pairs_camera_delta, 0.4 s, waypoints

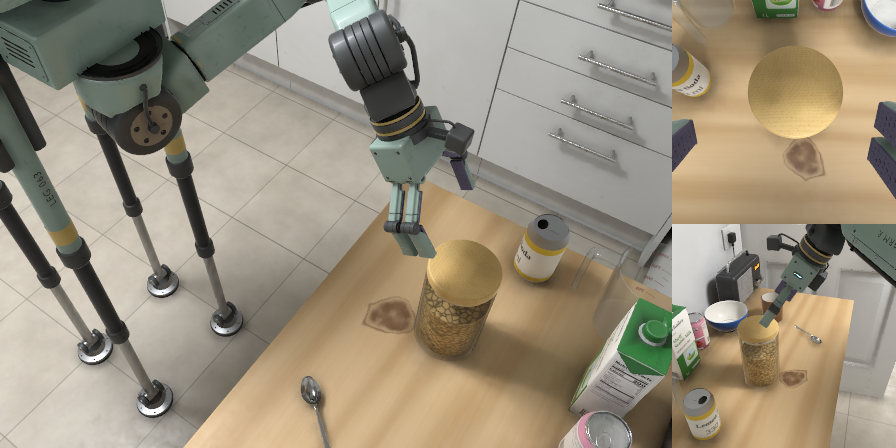R 142 -5 777, 44 75 50, -56 66 -50, 120. Camera 842, 1 -63 -78

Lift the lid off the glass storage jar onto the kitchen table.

position x=+8 y=+20 z=-5 rotation rx=-2.5 ry=-3.7 rz=-6.2 grip=+1
